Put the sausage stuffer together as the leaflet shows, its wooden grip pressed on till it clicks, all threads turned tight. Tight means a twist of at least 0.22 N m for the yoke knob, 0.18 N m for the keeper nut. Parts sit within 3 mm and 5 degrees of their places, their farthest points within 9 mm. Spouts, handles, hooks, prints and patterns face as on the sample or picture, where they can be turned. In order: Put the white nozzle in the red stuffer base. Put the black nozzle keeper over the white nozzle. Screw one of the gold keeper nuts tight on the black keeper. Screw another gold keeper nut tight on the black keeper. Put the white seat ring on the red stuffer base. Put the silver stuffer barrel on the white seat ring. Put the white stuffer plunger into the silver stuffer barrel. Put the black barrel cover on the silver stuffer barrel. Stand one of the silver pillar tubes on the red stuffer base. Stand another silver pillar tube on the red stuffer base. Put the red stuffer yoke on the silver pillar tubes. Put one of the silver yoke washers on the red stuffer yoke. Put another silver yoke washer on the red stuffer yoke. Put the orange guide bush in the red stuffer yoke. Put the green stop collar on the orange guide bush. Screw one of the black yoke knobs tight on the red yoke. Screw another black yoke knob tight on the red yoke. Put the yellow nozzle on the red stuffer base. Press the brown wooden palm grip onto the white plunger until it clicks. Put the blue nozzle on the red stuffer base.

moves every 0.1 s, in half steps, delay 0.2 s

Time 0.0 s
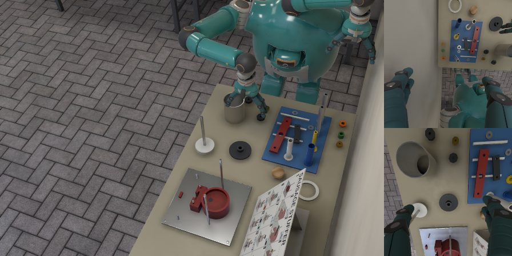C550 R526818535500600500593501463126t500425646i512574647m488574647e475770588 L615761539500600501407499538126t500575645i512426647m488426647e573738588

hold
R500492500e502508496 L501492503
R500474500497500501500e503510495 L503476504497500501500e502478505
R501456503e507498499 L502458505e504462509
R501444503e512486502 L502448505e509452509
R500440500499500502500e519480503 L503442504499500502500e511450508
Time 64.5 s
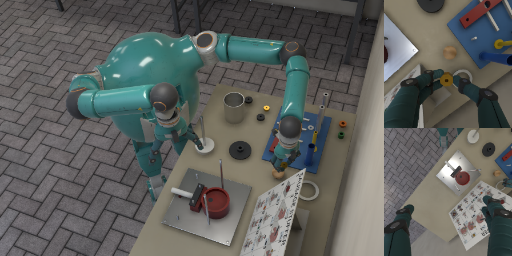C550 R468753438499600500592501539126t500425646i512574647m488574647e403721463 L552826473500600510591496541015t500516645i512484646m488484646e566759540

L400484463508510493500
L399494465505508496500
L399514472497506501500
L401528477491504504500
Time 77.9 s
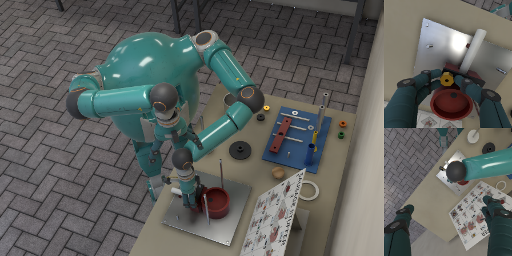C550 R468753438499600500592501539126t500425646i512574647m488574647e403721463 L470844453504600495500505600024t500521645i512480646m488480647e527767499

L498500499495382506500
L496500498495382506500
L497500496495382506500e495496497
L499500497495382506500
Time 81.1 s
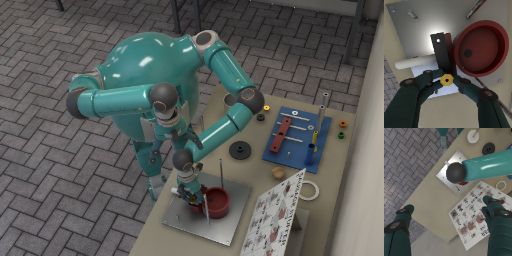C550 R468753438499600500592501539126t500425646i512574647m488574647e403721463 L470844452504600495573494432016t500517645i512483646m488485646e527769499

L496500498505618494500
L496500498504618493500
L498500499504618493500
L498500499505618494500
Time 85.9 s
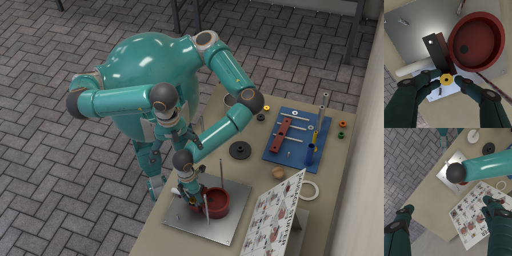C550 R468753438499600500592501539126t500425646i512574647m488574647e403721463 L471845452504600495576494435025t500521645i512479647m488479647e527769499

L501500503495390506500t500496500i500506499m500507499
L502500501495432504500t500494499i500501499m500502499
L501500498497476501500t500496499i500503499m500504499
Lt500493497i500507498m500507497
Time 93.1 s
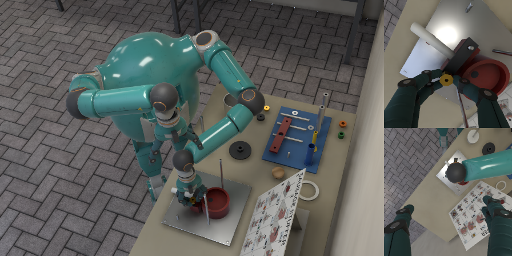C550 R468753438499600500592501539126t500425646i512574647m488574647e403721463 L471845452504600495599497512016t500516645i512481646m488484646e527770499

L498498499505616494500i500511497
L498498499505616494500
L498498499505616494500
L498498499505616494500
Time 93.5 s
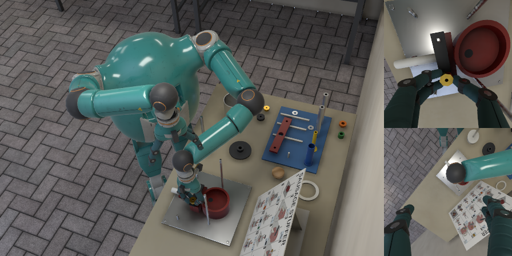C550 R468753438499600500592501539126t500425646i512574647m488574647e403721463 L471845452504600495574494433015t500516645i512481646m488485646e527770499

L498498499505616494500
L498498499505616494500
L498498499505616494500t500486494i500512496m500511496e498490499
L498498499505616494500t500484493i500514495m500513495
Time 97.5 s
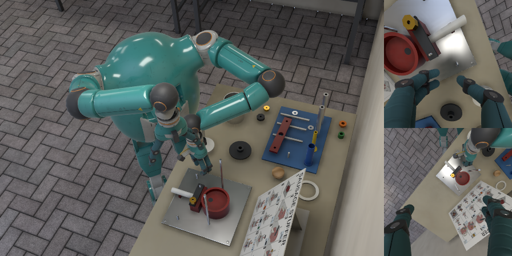C550 R468753438499600500592501539126t500425646i512574647m488574647e403721463 L480838484504600495441506581032t500525645i512476647m488476646e545762511

hold
hold
hold
B501496505
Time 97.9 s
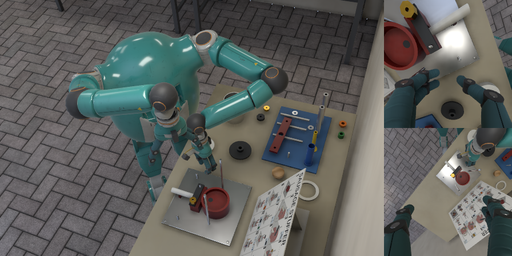C550 R468753438499600500592501539126t500425646i512574647m488574647e403721463 L482839486504600495441506581032t500525645i512476647m488476646e548761514

B503489513
B505482522
B507476530
B508472535
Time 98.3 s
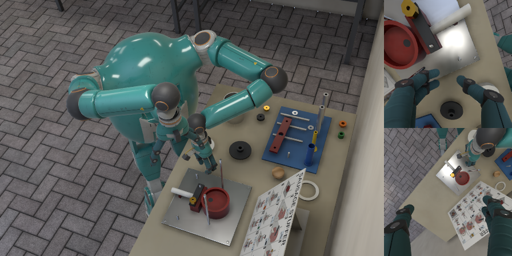C550 R469753437499600500591501542126t500425646i512574647m488574647e403721461 L482839485504600495439506579032t500525645i512476647m488476646e547761514

B509469539
B509468540
B509469539
B509472535
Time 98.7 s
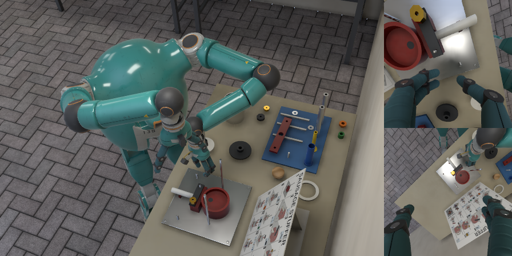C550 R472753433499600500586501552126t500425646i512574647m488574647e404721450 L480839482505600496431506572032t500525645i512476647m488476646e542761518

B507476530
B505482523
B503489514
hold
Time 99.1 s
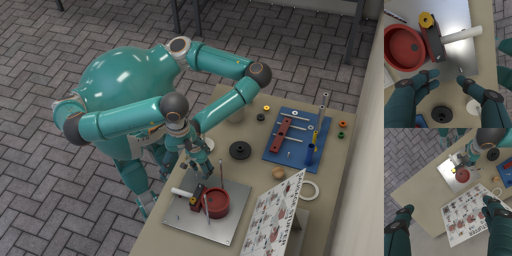C550 R475753429499600500580501560126t500425646i512574647m488574647e406721439 L478839479505600497424506564032t500525645i512476647m488476646e535761522

hold
L503498504500498500500 B500500500
L509486514500484500500
L519470524499468502500
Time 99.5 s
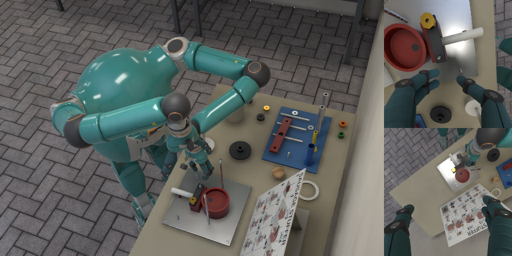C550 R476753429499600500579501561126t500425646i512574647m488574647e407721437 L478839479505600497423506563032t500525645i512476647m488476646e534761522

L530454538496454503500
L537444549496444503500
L542440554498438504500
L541438555498436504500
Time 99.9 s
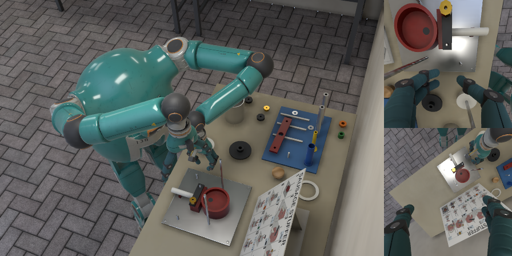C550 R476753428499600500579501561126t500425646i512574647m488574647e407721437 L483831485505600497408506539032t500525645i512476647m488476646e537758530

L539438554499434502500e513454588
L540440553499436502500
L542444554498436504500
L544452557498436504500
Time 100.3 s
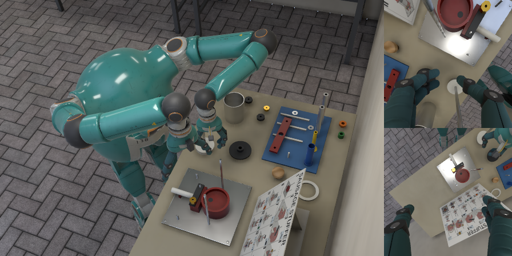C550 R476753429499600500579501561126t500425646i512574647m488574647e407721437 L492818497504600497400504491032t500525645i512476647m488476646e542749549

L547462561499436502500
L550472565501436503500
L552484568499436502500
L553494571499436502500
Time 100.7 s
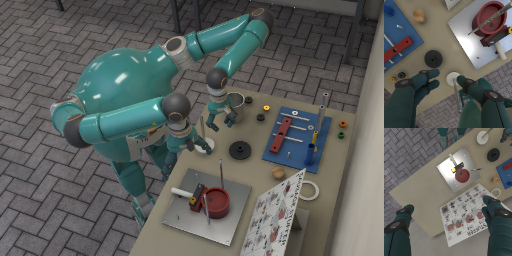C550 R476753429499600500579501561126t500425646i512574647m488574647e407721437 L503808510504600498416502445032t500525645i512476647m488476646e542743571

L555498572499436502500
L557500573499438502500
L557500573499438502500
L555502572501436503500
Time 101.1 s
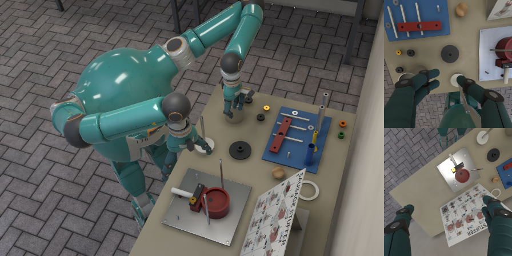C550 R476753429499600500579501561126t500425646i512574647m488574647e407721437 L515807525503600498452499412032t500525645i512476647m488476646e536744595

L553508571501436503500e448510572
L551518567499436502500
L546534558500436500500
L542550554502436501500
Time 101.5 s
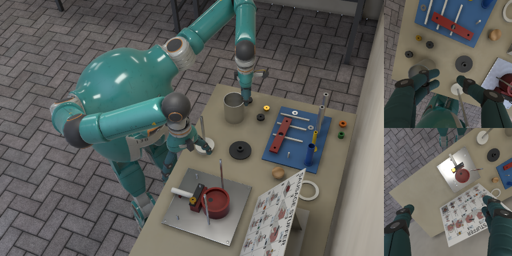C550 R476753429499600500579501561126t500425646i512574647m488574647e407721437 L527808541501600498499498400032t500525645i512476647m488476646e524745615

L539562550502436501500
L537568549500438500500
L536568548500438500500e485500512
L534570547500436500500e492502507
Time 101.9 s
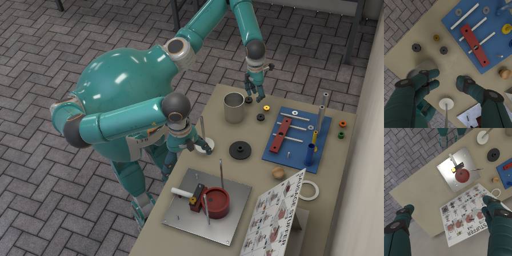C550 R476753429499600500579501561126t500425646i512574647m488574647e407721437 L536819552501600499547499412032t500525645i512476647m488476646e516745623

L535570545500436500500
L537570546500436500500
L535568545502438501500
L533564545502440501500
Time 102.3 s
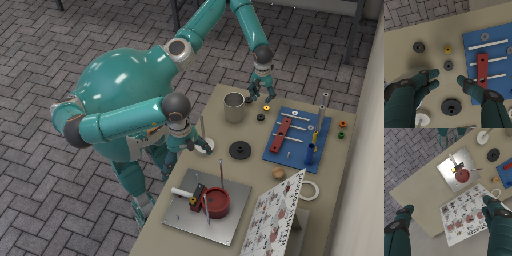C550 R476753429499600500579501561126t500425646i512574647m488574647e407721437 L544835563500600499583499444032t500525645i512476647m488476646e515745624

L527554539500450500500
L519540528501464498500
L510520515501480498500
hold
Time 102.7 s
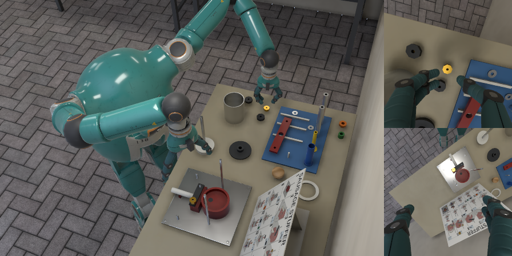C550 R476753429499600500579501561126t500425646i512574647m488574647e407721437 L551848571499600500598501482032t500525645i512476647m488476646e517745622

hold
hold
hold
L498522495
L496542491
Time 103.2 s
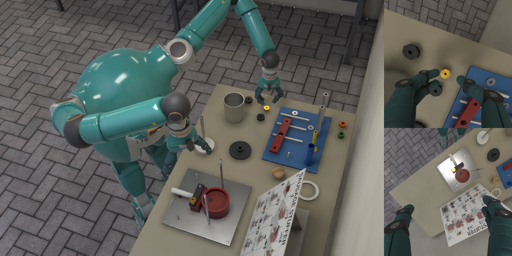C550 R476753429499600500579501561126t500425646i512574647m488574647e407721437 L552850572500600500599500488032t500525645i512476647m488476646e518745621

L497546494
L497538496t500497500i500505500m500504500
L498522499t500496500i500506500m500505500
Lt500496500i500506500
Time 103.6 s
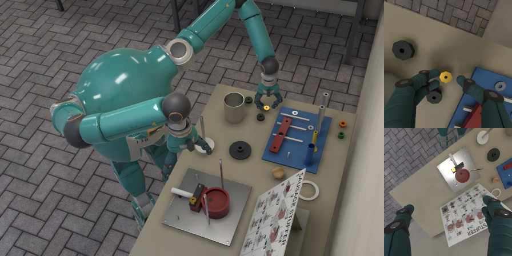C550 R476753429499600500579501561126t500425646i512574647m488574647e407721437 L551858571500600500599500487032t500525645i512476647m488476646e523747617

Lt500496500i500506499m500505500
Lt500496500i500506499m500505500
Lt500496500i500505500m500505500
Lt500499500i500501500m500501500
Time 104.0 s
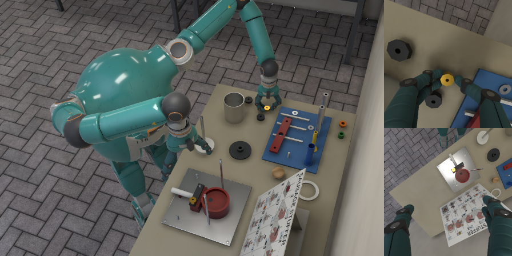C550 R476753429499600500579501561126t500425646i512574647m488574647e407721437 L551859571500600500599500488020t500520645i512483647m488482647e524747616

Lt500494498i500504498m500504498
Lt500488495i500508496m500508496
Lt500485494i500511496m500511496
hold
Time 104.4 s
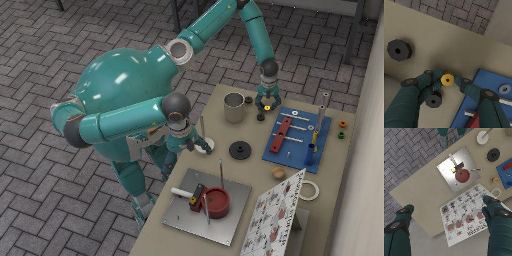C550 R476753429499600500579501561126t500425646i512574647m488574647e407721437 L551859571500600500599500488018t500519645i512485646m488484646e524747616

Lm500511496
hold
L500496500
L499474497
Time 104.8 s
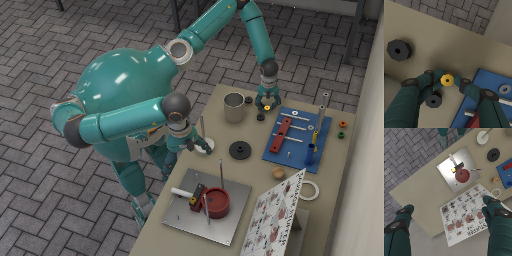C550 R476753429499600500579501561126t500425646i512574647m488574647e407721437 L551859571500600500599500488016t500518645i512485646m488484646e524747616

L495450493499498502500e472494528
L483432476499496502500
L470424457500492500500
L462424444500490500500
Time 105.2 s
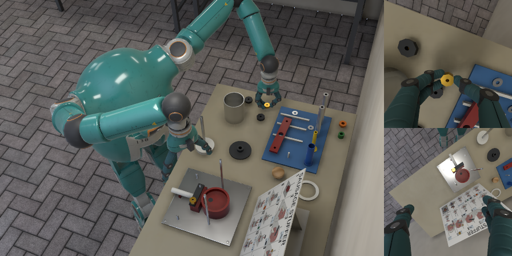C550 R476753429499600500579501561126t500425646i512574647m488574647e407721437 L550852570500600500599500489016t500518645i512485646m488484646e521747619

L456432434499490502500
L449450426499490502500
L446470418500490500500
L444488414500490500500
